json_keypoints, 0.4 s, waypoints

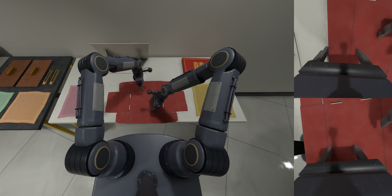R 417 -29 18, 0 43 -90, 100 1 0, 69. L 583 38 37, -5 -17 -98, -100 1 5, 91. Base. Head 0 60. Camera 39 -1 775, 50 0 -87, 0 -100 0
{"right": {"points": [417.5, -80.8, 126.0, 372.4, -29.3, 17.7, 461.9, -28.8, 17.7]}, "left": {"points": [589.8, 58.8, 155.3, 527.8, 38.2, 40.2, 639.0, 37.5, 34.3]}, "base": [0.0, 0.0, 0.000], "head": [0.000, 1.045]}

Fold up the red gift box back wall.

{"right": {"points": [417.7, -80.2, 114.9, 372.5, -29.5, 6.3, 462.1, -29.0, 6.2]}, "left": {"points": [575.9, 58.9, 173.6, 512.3, 38.8, 59.6, 622.3, 37.9, 51.7]}, "base": [-0.1, 0.1, 0.000], "head": [0.000, 1.044]}
